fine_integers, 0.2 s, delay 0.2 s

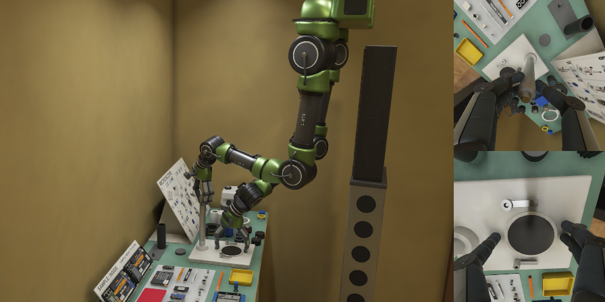R 371 73 816, 0 1 -100, -98 -19 0, 98, tips 0 -57 146, 12 59 147, -12 58 147. L 488 96 1004, -3 2 -100, 82 -57 -4, 14, tips 0 15 145, 12 -16 146, -12 -15 146. Base. Camera -105 1579 1591, 31 -92 -23, -95 -32 3
37053,7274,81555,-24204,19997,117,9826,0,-5693,14596,1151,5851,14652,-1152,5836,14669,48793,9567,100385,-27490,-14480,228,1398,0,1525,14457,1152,-1618,14646,-1151,-1548,14609,0,0,0

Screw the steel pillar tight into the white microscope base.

36828,6867,80641,-24165,20040,23,9920,0,-5881,14594,1152,5770,14624,-1151,5742,14737,48628,9507,100407,-30772,-3770,23,37,0,-1348,12880,1152,775,13514,-1152,715,13572,-5,-1,3
